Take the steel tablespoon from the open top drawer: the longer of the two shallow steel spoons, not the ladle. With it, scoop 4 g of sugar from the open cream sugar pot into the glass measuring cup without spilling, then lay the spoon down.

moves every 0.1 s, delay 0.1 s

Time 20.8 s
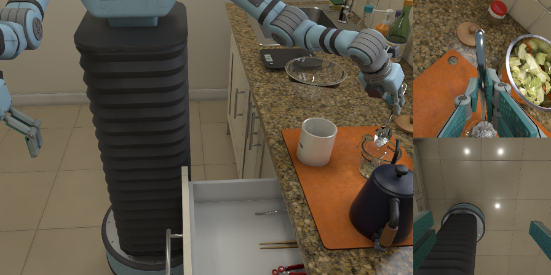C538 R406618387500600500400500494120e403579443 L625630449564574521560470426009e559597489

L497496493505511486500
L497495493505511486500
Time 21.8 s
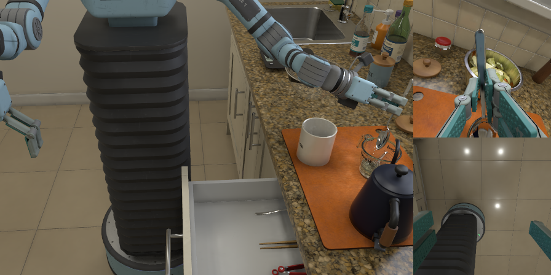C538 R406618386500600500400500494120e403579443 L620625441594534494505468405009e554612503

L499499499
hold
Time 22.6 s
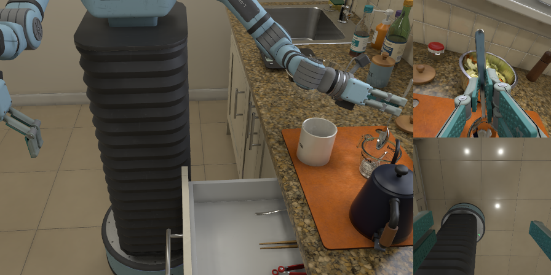C538 R406618387500600500400500494120e403580443 L620625441594532492502469405009e554612504

L503487505
L501484505
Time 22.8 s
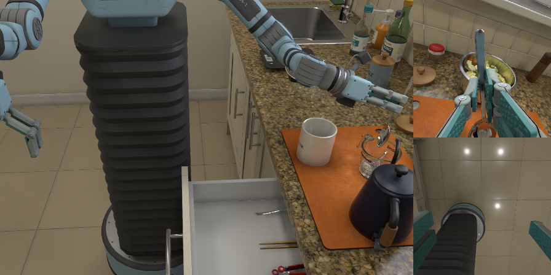C538 R406618386500600500400500494120e403580443 L621622442594532492502469405009e556610505

L486485504504501500500
L469488501509501501500
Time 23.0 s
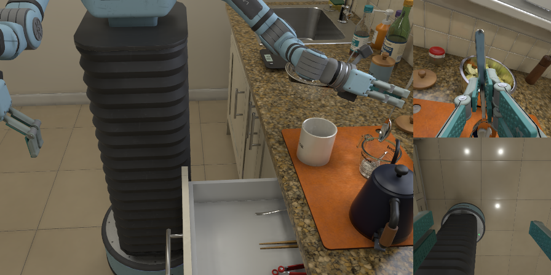C538 R406618387500600500400500494120e403579443 L619619443594533491501471404009e557610507

L460489500511501502500
L459490500511500503500
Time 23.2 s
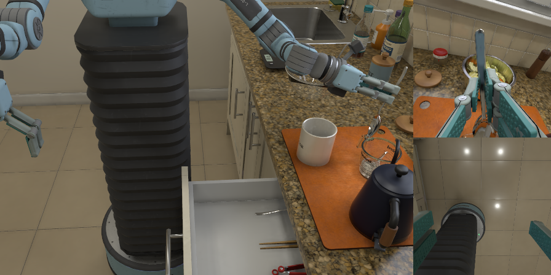C538 R406618387500600500400500494120e403579443 L610617443593535493500479402009e554612505

L459491502511501503500
L459493503512501504500
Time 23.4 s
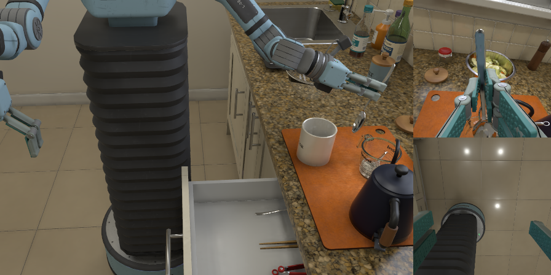C538 R406618386500600500400500494120e403579443 L601615443593537494499487401009e550615502

L460495505512501504500
L463498506511501504500
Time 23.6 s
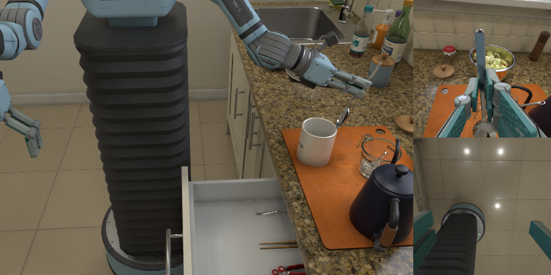C538 R406618386500600500400500494120e403579443 L592613444591541496498495400009e544618499

L475513504507499503500
L491529501503496502500
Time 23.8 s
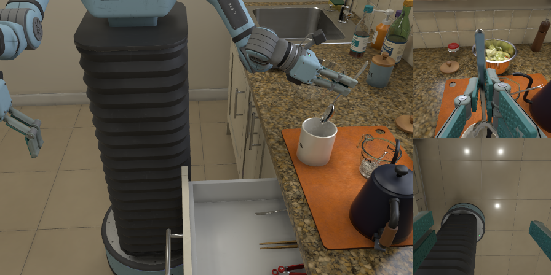C538 R406618387500600500400500494120e403579443 L586615445590543499498501400009e538621497

L499536500502496501500
L500538501501497501500
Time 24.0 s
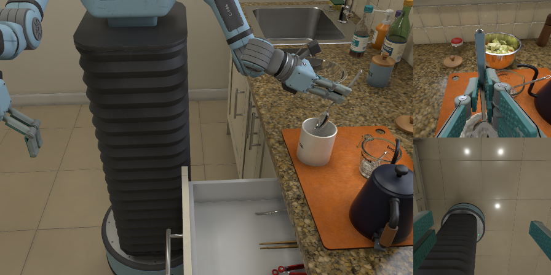C538 R406618387500600500400500494120e403580443 L586623445590543503502503400009e535623498

L499537501
L497535501500499501500
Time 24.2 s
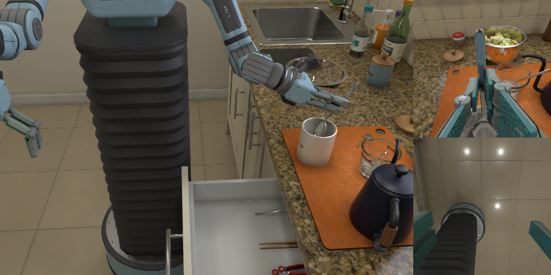C538 R406618386500600500400500494120e403580443 L586631445590543505504503400009e532625500

L496526501500500500500
L497517500
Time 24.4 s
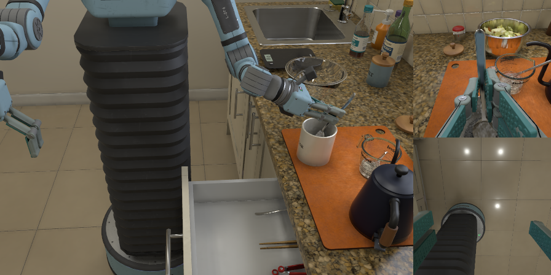C538 R406618387500600500400500494120e403580443 L586637445590543505505503400009e530626501

L497510500500500500500
L497506500
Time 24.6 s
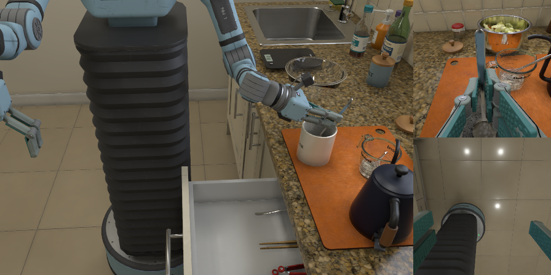C538 R406618387500600500400500494120e403580443 L585640445590543505504503400009e529627501

L497503500
L496502500500499502500
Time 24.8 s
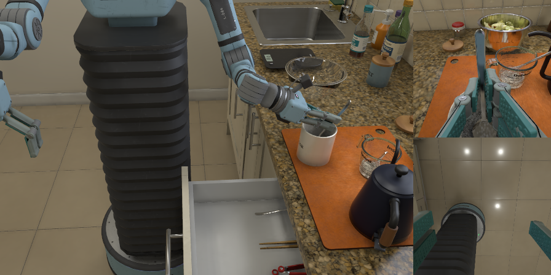C538 R406618387500600500400500494120e403580443 L585640445590543505505503400009e528627501

L495502500500499503500
L495502499500500505500
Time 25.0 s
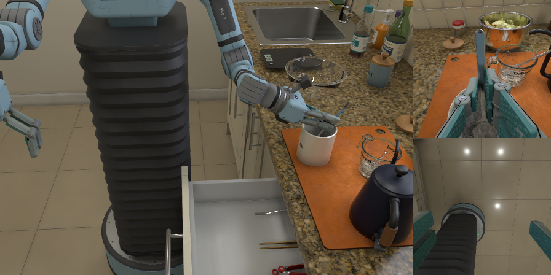C538 R406618387500600500400500494120e403580443 L584641445589545506505503400009e528627500

L496502500500500506500
L498502500499500506500
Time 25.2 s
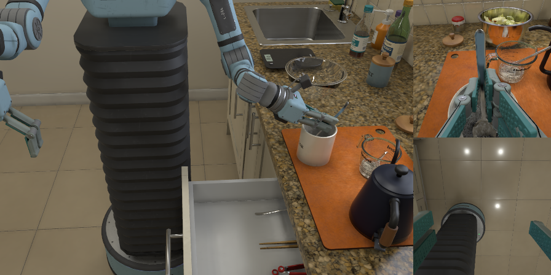C538 R406618387500600500400500494120e403580443 L583641445587549506505504400009e529627500

L500501500499500506500
L502499500500501506500
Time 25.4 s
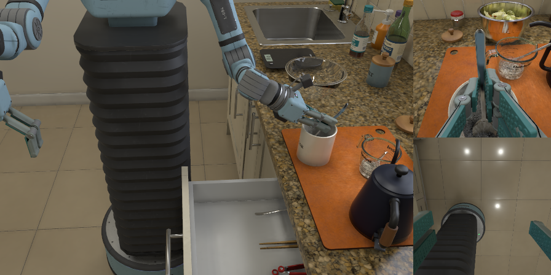C538 R406618387500600500400500494120e403580443 L582642445585553506505503400009e530626500

L502497500500501505500
L502496501500500504500
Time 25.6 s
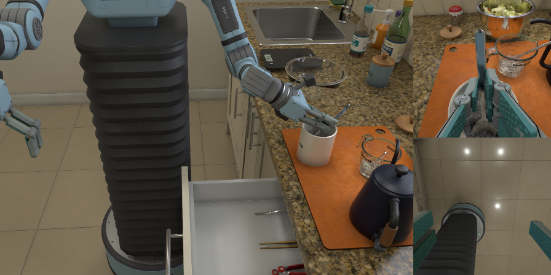C538 R406618386500600500400500494120e403580443 L583641445583556505504503400009e532625500

L502496501500500504500
L503496500501500503500
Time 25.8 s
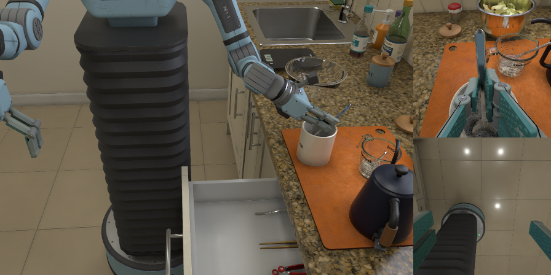C538 R406618387500600500400500494120e403580443 L584641445581558505503503400009e534624500

L503497499501502503500
L502498498501504502500
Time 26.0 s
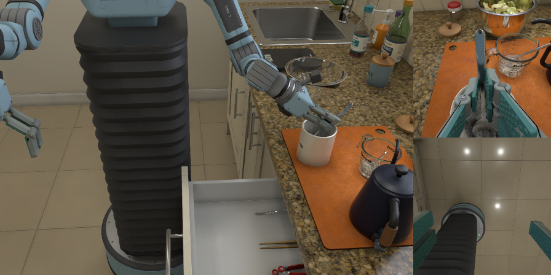C538 R406618387500600500400500494120e403580443 L584640445580560504502504400009e536623500

L503498499499506502500
L505499500498507502500
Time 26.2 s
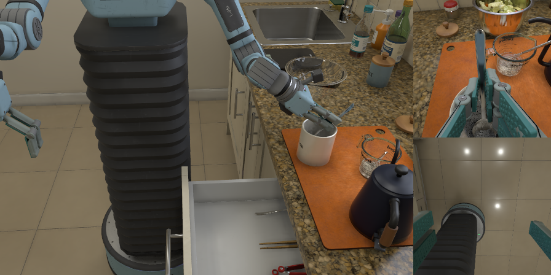C538 R406618386500600500400500494120e403580443 L585640445579561501498504400009e538623501

L507498500498508503500
L507498500498508503500
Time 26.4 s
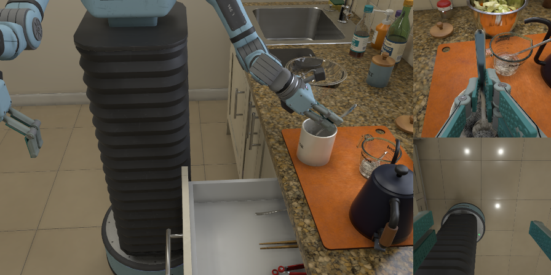C538 R406618386500600500400500494120e403579443 L586639445578562495492503400009e542622505

L505498499498507503500
L503498499499505503500
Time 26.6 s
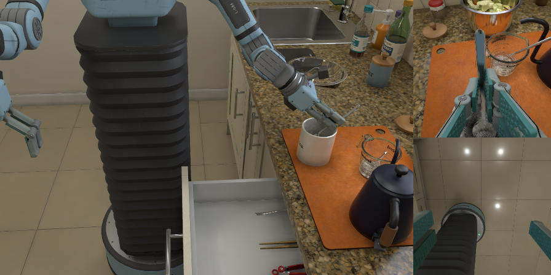C538 R406618387500600500400500494120e403579443 L587639444576564490487501401009e545620507

L503497500500504504500
L504496500499503506500
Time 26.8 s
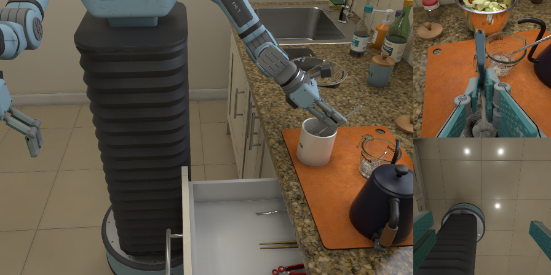C538 R406618387500600500400500494120e403580443 L588639444574566488483500401009e548618509

L508496499499500510500
L513498499500497515500
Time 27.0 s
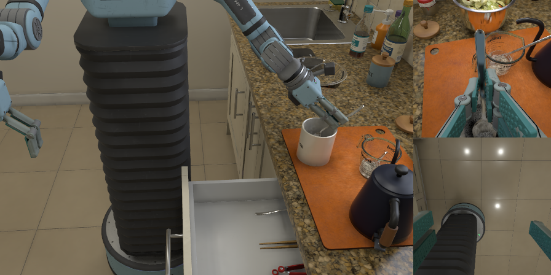C538 R406618387500600500400500494120e403580443 L589638444570571487483498401009e553614509

L514497500501496516500
L512496501502496516500
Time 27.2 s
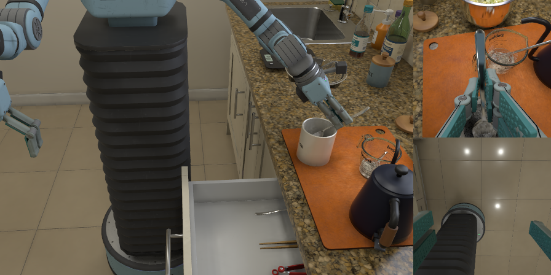C538 R406618387500600500400500494120e403580443 L593638444561579490486498401009e558609508

L512496502502495516500
L512496502502495515500
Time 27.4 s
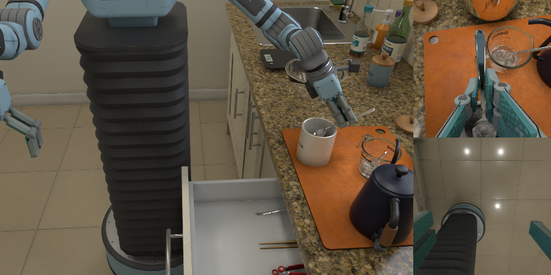C538 R406618386500600500400500494120e403580443 L595637444551586494490498400009e562603506

L509495503501496513500
L507494503499497512500
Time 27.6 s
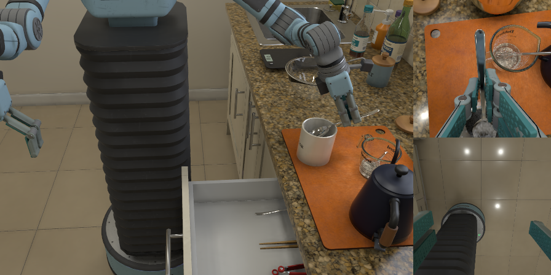C538 R406618386500600500400500494120e403580443 L598636445542591496494499400009e564599504

L507494503499498512500
L507495503499498512500
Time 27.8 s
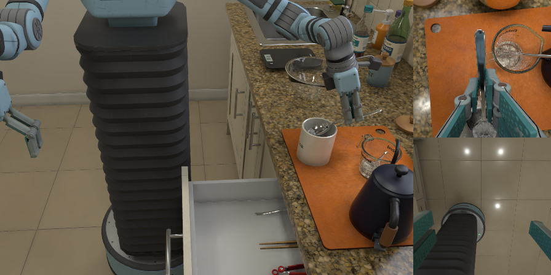C538 R406618387500600500400500494120e403580443 L599635445533594496496498400009e566596504

L507495503499497512500
L506495502499497511500
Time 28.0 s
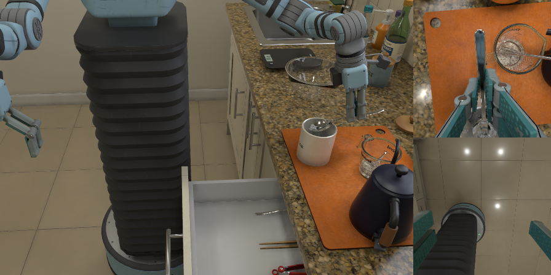C538 R406618387500600500400500494120e403580443 L601634446524597496498497400009e567593503

L504497501499498507500
L501499501
